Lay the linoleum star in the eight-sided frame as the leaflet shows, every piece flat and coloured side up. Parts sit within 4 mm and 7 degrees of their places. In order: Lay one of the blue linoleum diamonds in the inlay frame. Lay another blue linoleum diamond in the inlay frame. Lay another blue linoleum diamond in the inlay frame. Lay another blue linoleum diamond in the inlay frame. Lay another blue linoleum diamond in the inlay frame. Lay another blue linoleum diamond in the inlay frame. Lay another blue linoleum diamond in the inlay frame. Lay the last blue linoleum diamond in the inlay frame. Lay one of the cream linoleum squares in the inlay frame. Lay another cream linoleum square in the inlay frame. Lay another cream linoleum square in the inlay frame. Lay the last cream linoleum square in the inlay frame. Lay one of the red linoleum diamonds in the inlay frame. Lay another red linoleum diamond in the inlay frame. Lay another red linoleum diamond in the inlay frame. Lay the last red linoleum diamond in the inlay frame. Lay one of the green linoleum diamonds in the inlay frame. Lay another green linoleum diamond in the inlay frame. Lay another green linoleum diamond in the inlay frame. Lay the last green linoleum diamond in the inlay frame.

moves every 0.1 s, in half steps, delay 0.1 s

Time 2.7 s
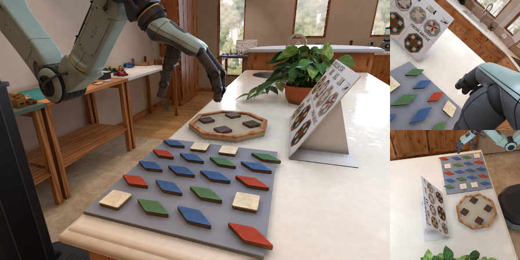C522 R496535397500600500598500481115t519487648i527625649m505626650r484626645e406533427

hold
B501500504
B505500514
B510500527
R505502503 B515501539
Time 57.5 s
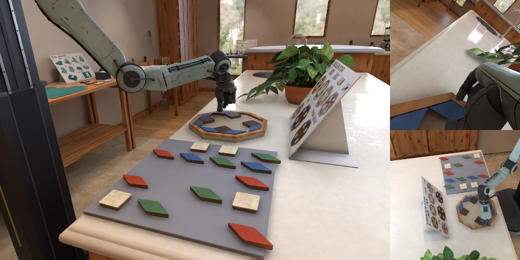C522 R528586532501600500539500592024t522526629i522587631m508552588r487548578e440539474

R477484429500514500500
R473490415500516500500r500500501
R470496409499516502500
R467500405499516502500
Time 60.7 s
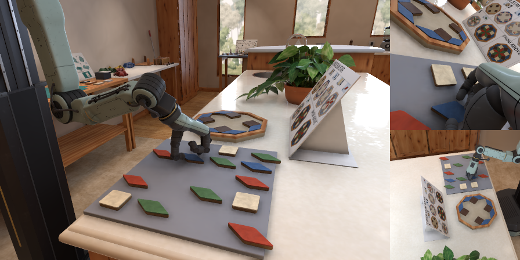C522 R494593427500600500588500548023t522527629i522585630m508553589r487548580e398555449

Rt500501500i500498500m500499500r500500499
Rt500499500i500501500m500500502r500500502
Rt500502500i500497500
Rt500504500i501495500r500500501
hold
Rt500499500i500499500
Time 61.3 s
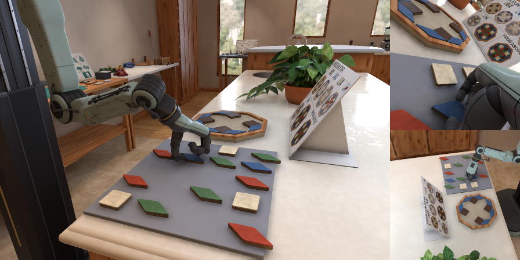C522 R494594427500600500588500548019t522529629i523582631m508553590r487548580e397555449

Rt500502499i500498499m500500499r500500499
Rt500504498i500496498m500499496r500500496
Rt501506498i501495498
Rm500500496r500500496
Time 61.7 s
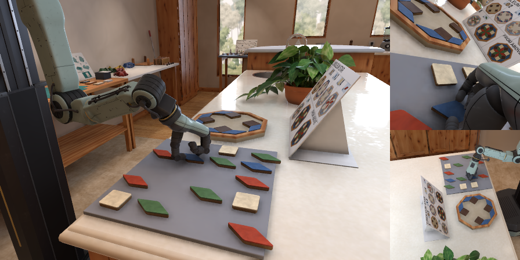C522 R494594427500600500588500548018t522530629i523582630m508552587r487548578e397555449

R500494500t500506499i501493498m500500496r500500497
R501482503m500500496r500500497
R506472510t500506498m500500496r500500497
R512466520m500500496r500501497
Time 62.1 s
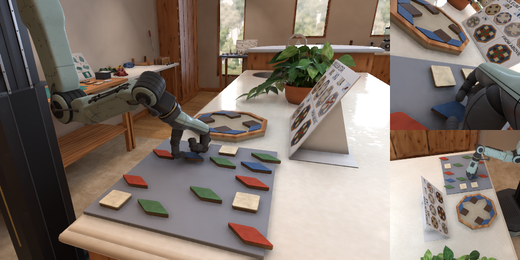C522 R495590428500600500588500548018t522530629i523581631m508552582r487549573e398555449

R523468537
R535472558m500500496r500501497
R542482573500502500500
R548490583500502500500m500501498r500501497
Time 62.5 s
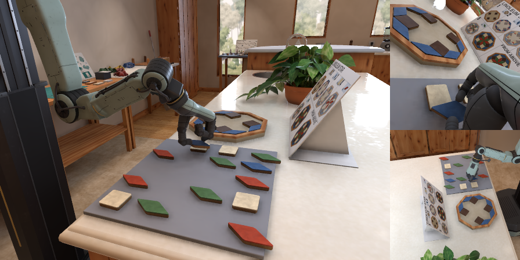C522 R502584440500600499588501548018t522530629i523581631m508552577r487550570e402555450

R551494587
R553498588m500502499r500502498
R550500588501502498500
R552500589
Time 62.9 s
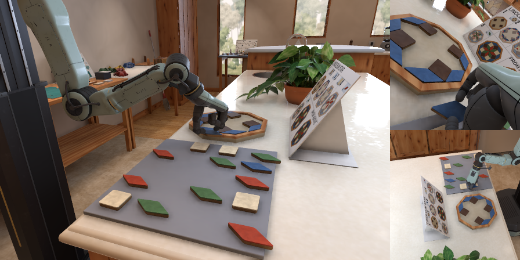C522 R512584457499600499588501547019t522530629i523582631m508554576r487551567e407554452

R552500589
R553500588
R553500588501502498500
R552498589
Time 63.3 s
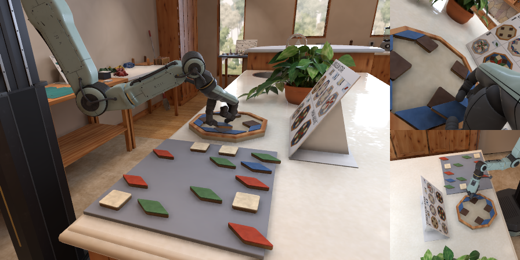C522 R525584480499600499589501546019t522530629i523582631m508554576r487552567e418551458

R552498589
R553500588501502498500
R553500588
R551500587
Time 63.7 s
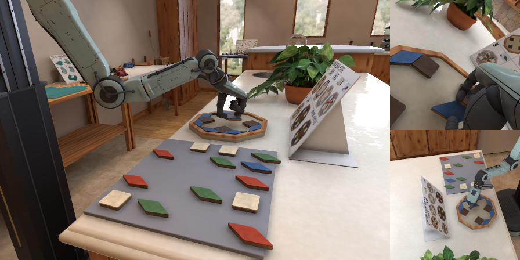C522 R536584500499600499589501545019t522530629i523582631m508554576r487552567e430546465

R551502587
R553502588501502498500
R549504581
R542508569501502498500
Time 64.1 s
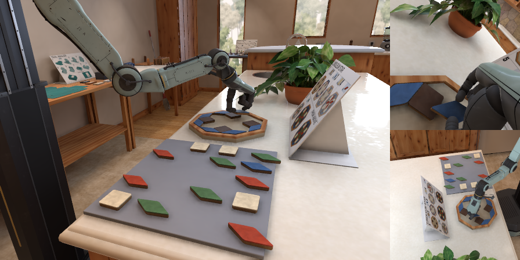C522 R547584519499600499590501544019t522530629i523582631m508554576r487552567e442537475

R531510551
R520508531
R508506514
R503502504
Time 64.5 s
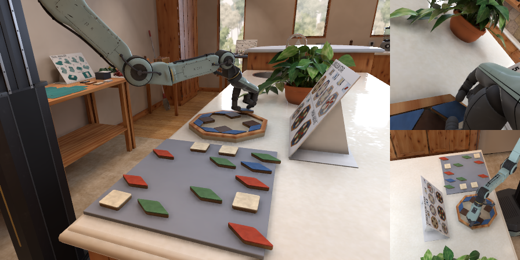C522 R552586527499600499590501544019t522530629i523582631m508554576r487552567e447533479

hold
hold
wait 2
R503506499
R503514499500502500500
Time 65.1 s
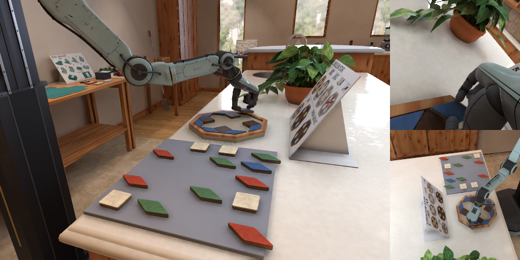C522 R552586527500600499590500544019t522530629i523582631m508554576r487552567e447532479

R502516501
R502512501
R500510500
R497508501t501505498i501496498
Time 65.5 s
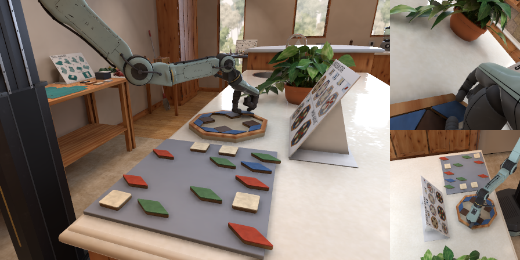C522 R553590527500600499590500543019t522530629i523582631m508554576r487552567e447532479

R499504502t500502499i500498499
Rt500499500i500501500
R500500500
Rt500498500i500501500
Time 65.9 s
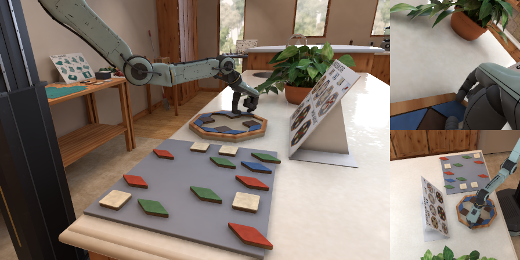C522 R553590528500600499590500543019t523530629i523582631m508554576r487552567e447532480

Rt500498500i500503500m500499505r500498504
Rt500499500m500499507r500498506
Rm500500507r500499507
R500498500m500500507r500499507
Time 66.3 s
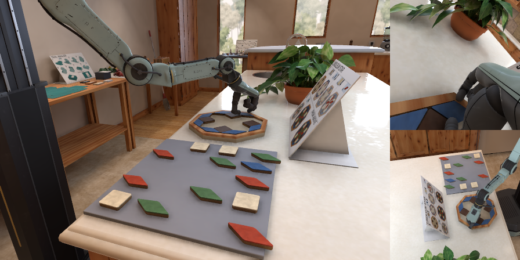C522 R553590528500600499590500543022t522528629i523585631m508553581r487550572e447532480

R500492500m500499506r500499506
R500484496t500499500i500501500m500499505r500499505
R498478483t500498500i500502500
R496478466502498501500m500500502
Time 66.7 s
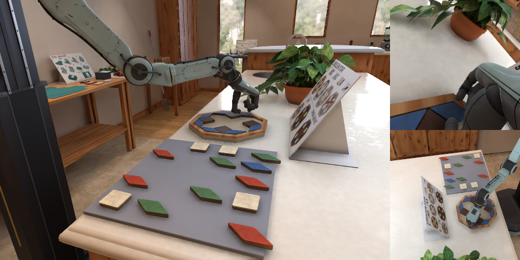C522 R553588527500600499590500543023t522527629i523585631m508552588r487549579e447533479

R495482443
R493486421
R491490408500498500500
R491494399
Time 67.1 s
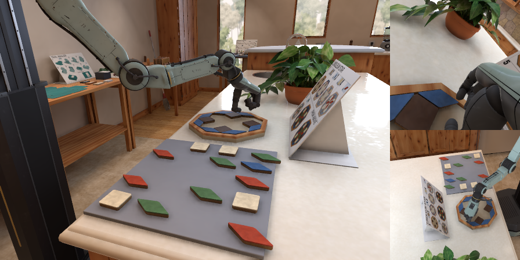C522 R551584513500600500590500544025t522526629i523587631m508552590r487549580e443537471

R490498397499498502500
R490500397499498502500
R492502398
R492500398500498500500
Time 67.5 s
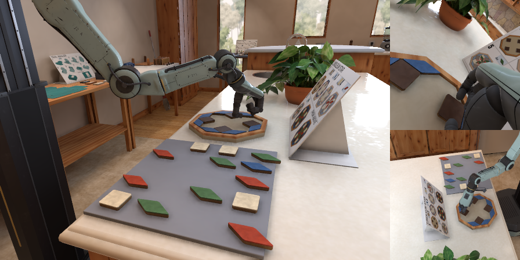C522 R549584490500600500589500545025t522526629i523587631m508552590r487549580e439541461

R490500397
R490500397499498502500
R490500397
R491500395
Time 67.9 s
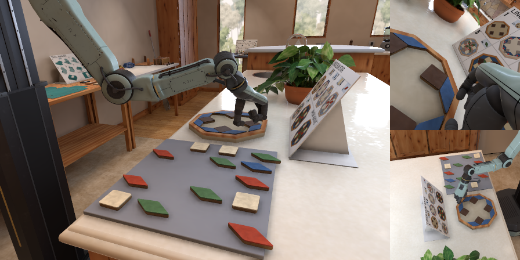C522 R547584467500600500588500547025t522526629i523587631m508552590r487549580e438542452

R490500397500498500500
R490500397
R490500397497498501500
R492500398
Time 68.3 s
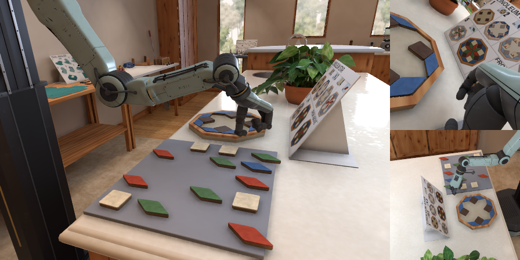C522 R545584444500600501588499548025t522526629i523587631m508552590r487549580e438541442

R492502398499498502500
R491504399
R492506409500498500500
R493508425
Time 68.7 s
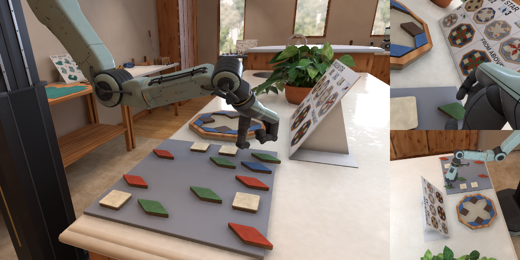C522 R543584421500600500587500549025t522526629i523587631m508552590r487549580e440537433

R494508451
R496508473
R499504488
hold
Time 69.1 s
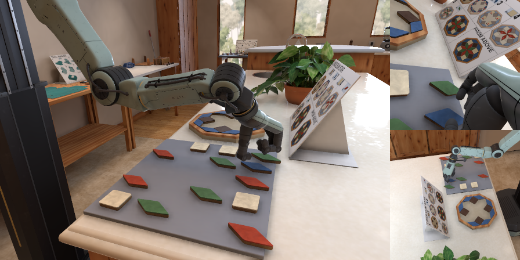C522 R542586412500600500587500550025t522526629i523587631m508552590r487549580e441536429

hold
hold
R497514501
R492528502
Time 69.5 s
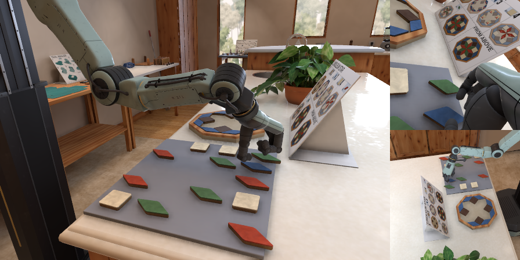C522 R542587411500600500587500550025t522526629i523587631m508552590r487549580e441536429

R495530502
R497524501t500502500i500498500
R500518500t500502499i500498499m500500499
R500512500t500505499i500496499m500500497r500500497
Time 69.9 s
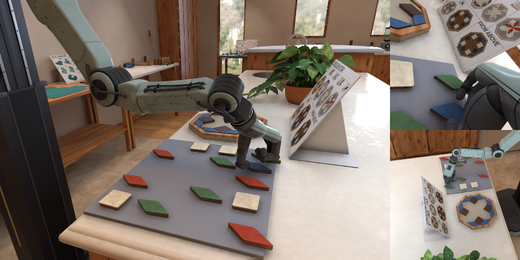C522 R541593411500600500587500550023t522527629i523586631m508553590r487549580e440536429

R500506500t500500499i500499500m499500500r500499500
Rt500502500i500498500m500500499r500500499
Rt500499500i500501500m500500502r500500502
Ri500499500r500500501
Rt500503500i500495500
Rt500504500i500495500
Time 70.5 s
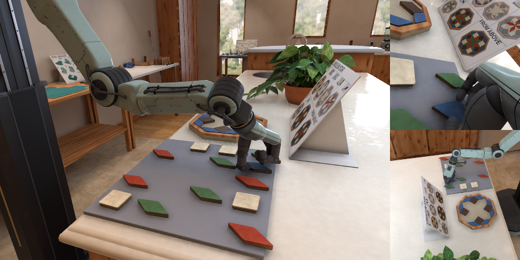C522 R541594411500600500587500550020t522528628i523584630m508552589r487548580e440536429

Ri501495500
Rt500501499i500499499m500500499
Rt500503498i500497498m500500497r500500497
R500498500t501506498i501495498m500500496r500500496
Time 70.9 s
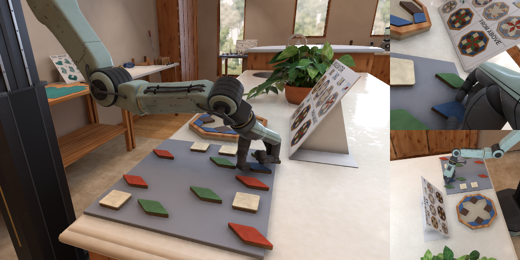C522 R541594411500600500587500550019t522529629i523582630m508553589r487548579e440536429

R500488500m500500496
R500476504498502499500i501493498m500500496r500500496
R504468518498508499500t500506498m500500496
R508466536500514500500m500500496r500500497
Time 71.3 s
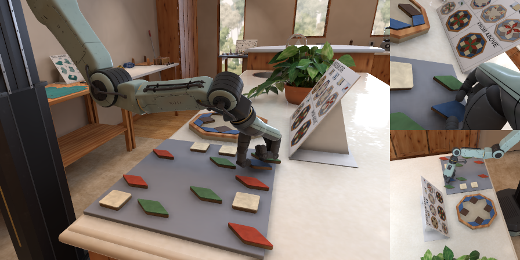C522 R541590412500600499588500548018t523530629i523582631m508553584r487548574e439537430

R514470558500520500500m500500496r500501497
R519478578500524500500
R522486594500524500500m500500497r500501497
R524492602500522500500m500500497r500501497
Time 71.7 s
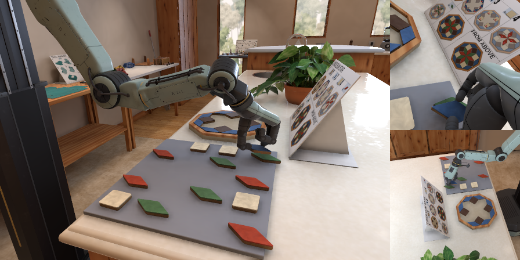C522 R544584426500600499594500534018t522530629i523582631m508553579r487549571e437540437

R525496605500522500500
R525498605500524500500m500501498r500501498
R525500605501524498500
R524500606501524498500
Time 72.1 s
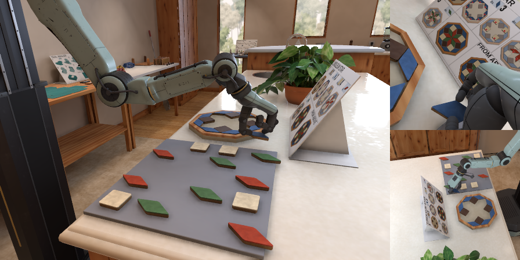C522 R550584450500600499599500516019t522530629i523582631m508553576r487551568e437542449

R524500606500524500500
R525500605500524500500
R525500605501522498500
R524500606501522498500
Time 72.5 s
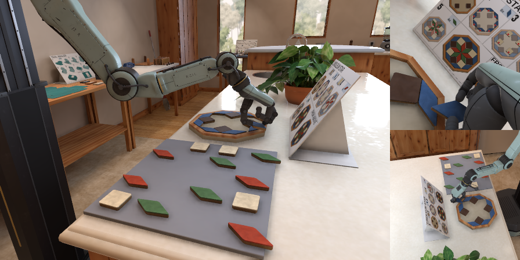C522 R555584473500600500600500498019t522530629i523582631m508554576r487551568e440540460

R524500606500524500500
R526502603500524500500
R521506591501524498500
R516508575501522498500
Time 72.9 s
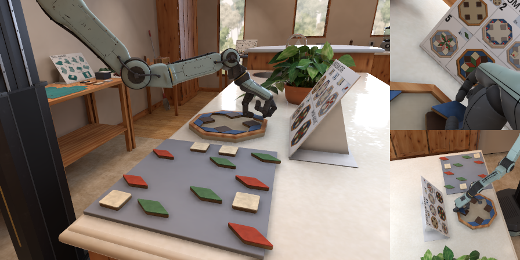C522 R561584496499600500598500479019t522530629i523582631m508554576r487551568e447534473

R512508550500518500500
R507506529500512500500
hold
R501500503501502498500
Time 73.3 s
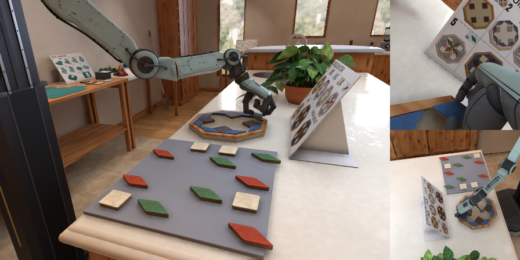C522 R563586506500600500595500468019t522530629i523582631m508554576r487551568e453527481

hold
hold
R500506500
R500514500
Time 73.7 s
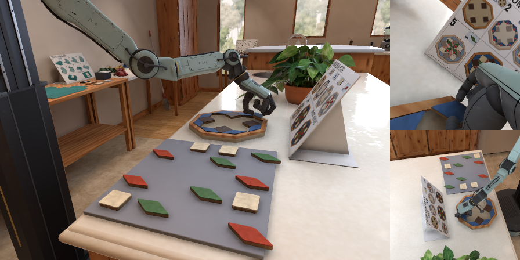C522 R563586507500600500595500467019t522530629i523582631m508554576r487551568e453527481

R498514499
R498512499
R501512498
R501508498t500505498i501495498r500501500
